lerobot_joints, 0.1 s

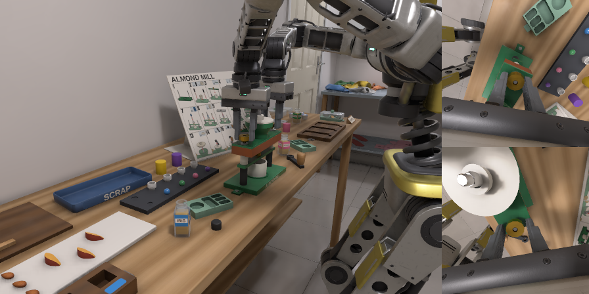R joints 99 24 -100 114 -85 81 26, 352 -42 968, 0 0 -100, 89 -46 0, 37. L joints 122 27 -129 112 -69 61 156, 396 113 968, 0 0 -100, 100 -6 0, 27. Torso joints 424. Base. Camera 231 891 1193, 27 -91 -31, -96 -28 0
{"right_j1.pos": 98.8, "right_j2.pos": 24.1, "right_j3.pos": -99.5, "right_j4.pos": 113.9, "right_j5.pos": -84.8, "right_j6.pos": 81.5, "right_j7.pos": 25.9, "right_grip.pos": 34, "left_j1.pos": 122.0, "left_j2.pos": 27.1, "left_j3.pos": -128.6, "left_j4.pos": 111.6, "left_j5.pos": -69.1, "left_j6.pos": 60.6, "left_j7.pos": 155.8, "left_grip.pos": 24, "t1.pos": 424.5, "forward.pos": 0.0, "left.pos": 0.0, "turn_left.pos": 0.0}

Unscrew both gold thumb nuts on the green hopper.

{"right_j1.pos": 99.2, "right_j2.pos": 24.1, "right_j3.pos": -99.9, "right_j4.pos": 114.0, "right_j5.pos": -84.6, "right_j6.pos": 81.0, "right_j7.pos": 54.9, "right_grip.pos": 34, "left_j1.pos": 120.3, "left_j2.pos": 28.3, "left_j3.pos": -126.5, "left_j4.pos": 111.6, "left_j5.pos": -70.7, "left_j6.pos": 62.4, "left_j7.pos": 140.0, "left_grip.pos": 38, "t1.pos": 424.5, "forward.pos": 0.0, "left.pos": 0.0, "turn_left.pos": 0.0}
